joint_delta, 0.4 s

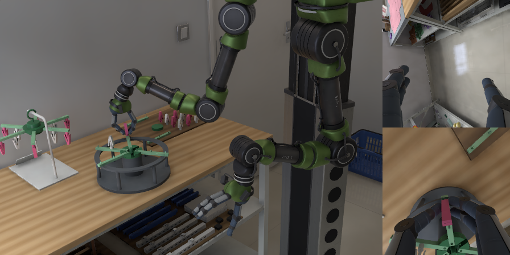R joints 43 12 103 15 -84 156, 448 -530 134, -11 4 -99, -96 27 12, 10, tips 0 -14 145, 12 12 146, -12 13 146. L joints 0 -20 130 0 -105 0, 431 220 124, 71 0 -71, -71 0 -71, 126, tips 0 75 145, 12 -74 147, -12 -74 147. Torso joints 695. Base. Camera 967 1251 955, -38 -83 -41, -90 44 -5

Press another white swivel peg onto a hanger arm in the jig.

R512532566498407527505t500498500i500504500m500503500 B500500500
